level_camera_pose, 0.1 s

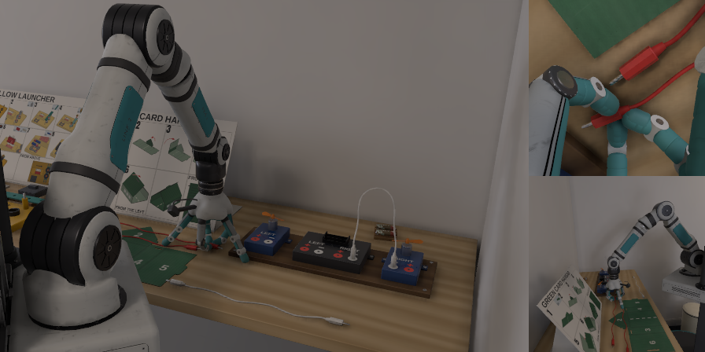R -117 615 1226, -1 100 0, 35 0 94, 8, tips 0 -11 133, 106 -34 135, 7 10 132, -7 11 133, -105 -34 136. Base. Camera 617, 1 33 94, 100 -3 0
R471654556499600500535500594008t500500500i500500500m500500500r500500500l500500500 B500500500

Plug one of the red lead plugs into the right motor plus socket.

R471654556500600500535500594000t500507495i495502504m497495496r504495496l506502504
